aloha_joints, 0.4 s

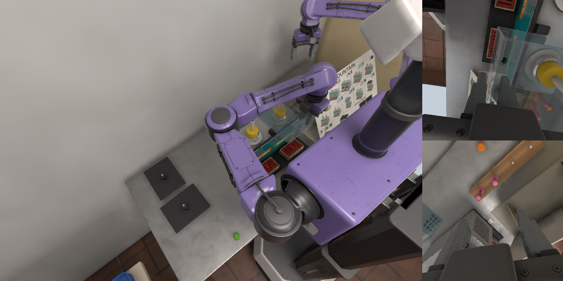R joints 125 63 56 94 -42 -105 89, 519 -368 314, 0 0 -100, -49 -87 0, 70. L joints 91 -7 94 100 -52 -115 -124, 288 -148 278, 2 0 -100, 100 1 2, 20. Torso joints 785. Base. Camera 5 389 1004, 50 -23 -83, -58 -80 -13
[1.582, -0.126, 1.637, 1.743, -0.902, -2.007, -2.170, 0.21, 2.173, 1.095, 0.983, 1.647, -0.734, -1.829, 1.558, 0.75, 0.785, 0.000, 0.000, 0.000]

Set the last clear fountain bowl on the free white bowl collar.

[1.733, -0.008, 1.686, 1.727, -0.724, -2.045, -2.024, 0.34, 2.174, 1.091, 0.983, 1.644, -0.730, -1.832, 1.560, 0.75, 0.783, 0.000, 0.000, 0.000]
